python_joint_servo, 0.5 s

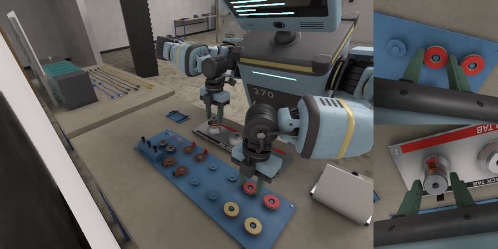R joints 137 36 -98 127 -77 84 -90, 376 -119 954, 0 0 -100, 2 100 0, 46. L joints 125 32 -96 94 95 -87 61, 538 146 908, -1 0 -100, 1 100 0, 37. Torso joints 374. Base. Camera 882 293 1347, -55 -64 -54, -72 69 -7
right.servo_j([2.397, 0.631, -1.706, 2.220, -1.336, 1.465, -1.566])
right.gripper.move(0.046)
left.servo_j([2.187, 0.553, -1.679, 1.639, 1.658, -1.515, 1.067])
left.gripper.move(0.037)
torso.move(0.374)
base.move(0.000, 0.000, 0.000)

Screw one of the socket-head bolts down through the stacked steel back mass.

right.servo_j([2.434, 0.642, -1.675, 2.178, -1.279, 1.506, -1.614])
left.servo_j([2.189, 0.553, -1.678, 1.639, 1.659, -1.516, 1.067])
left.gripper.move(0.031)
